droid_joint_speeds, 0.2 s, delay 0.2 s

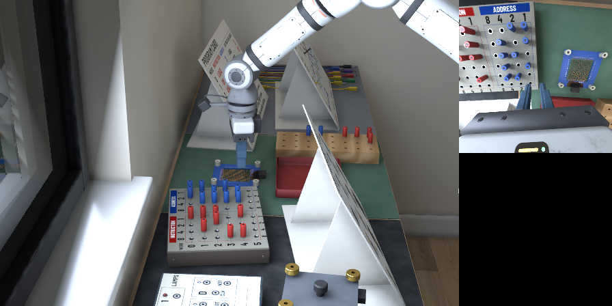R joints 21 51 82 0 47 -25, 650 -224 115, 1 0 -100, 7 -100 0, 18. Torso joints 512. Base. Camera 703 1344 880, -1 -90 -43, -100 2 0

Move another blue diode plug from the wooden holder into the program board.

[0.36, -0.03, 0.09, -0.03, -0.08, -0.17, 0.84, 0.000, 0.000, 0.000, 0.00]
